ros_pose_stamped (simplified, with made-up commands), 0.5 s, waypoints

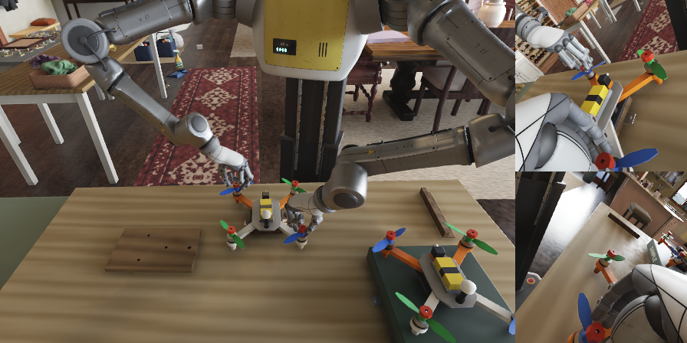R 274 -156 903, 1 0 -100, -24 97 0, 31, tips 15 27 134, 26 74 135, 7 74 135, -11 44 71. L 387 98 902, 1 0 -100, 31 95 0, 13, tips 16 -35 133, 25 -65 134, 6 -65 135, -11 -44 63. Base. Camera 976 221 1532, -74 -31 -59, -37 93 -3
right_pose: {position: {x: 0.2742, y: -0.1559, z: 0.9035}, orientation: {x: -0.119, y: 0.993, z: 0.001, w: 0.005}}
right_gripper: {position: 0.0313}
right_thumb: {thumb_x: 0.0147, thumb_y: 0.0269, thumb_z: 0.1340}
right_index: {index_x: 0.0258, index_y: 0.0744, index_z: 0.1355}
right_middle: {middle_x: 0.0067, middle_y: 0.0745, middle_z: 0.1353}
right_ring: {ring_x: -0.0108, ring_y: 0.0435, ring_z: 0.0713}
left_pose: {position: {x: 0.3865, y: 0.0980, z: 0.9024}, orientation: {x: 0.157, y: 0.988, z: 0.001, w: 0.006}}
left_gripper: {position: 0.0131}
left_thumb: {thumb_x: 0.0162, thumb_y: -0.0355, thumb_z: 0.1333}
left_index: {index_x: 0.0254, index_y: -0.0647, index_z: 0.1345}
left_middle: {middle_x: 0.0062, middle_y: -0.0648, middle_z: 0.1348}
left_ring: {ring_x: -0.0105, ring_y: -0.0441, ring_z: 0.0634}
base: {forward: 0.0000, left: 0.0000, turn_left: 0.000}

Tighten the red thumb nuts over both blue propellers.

right_pose: {position: {x: 0.2736, y: -0.1576, z: 0.9036}, orientation: {x: -0.191, y: 0.982, z: 0.003, w: -0.002}}
right_gripper: {position: 0.0312}
right_thumb: {thumb_x: 0.0146, thumb_y: 0.0268, thumb_z: 0.1340}
right_index: {index_x: 0.0258, index_y: 0.0743, index_z: 0.1354}
right_middle: {middle_x: 0.0067, middle_y: 0.0747, middle_z: 0.1349}
right_ring: {ring_x: -0.0108, ring_y: 0.0435, ring_z: 0.0714}
left_pose: {position: {x: 0.3858, y: 0.0969, z: 0.9035}, orientation: {x: 0.633, y: 0.774, z: 0.003, w: -0.002}}
left_gripper: {position: 0.0000}
left_thumb: {thumb_x: 0.0162, thumb_y: -0.0528, thumb_z: 0.1272}
left_index: {index_x: 0.0243, index_y: -0.0579, index_z: 0.1324}
left_middle: {middle_x: 0.0061, middle_y: -0.0565, middle_z: 0.1310}
left_ring: {ring_x: -0.0110, ring_y: -0.0461, ring_z: 0.0606}
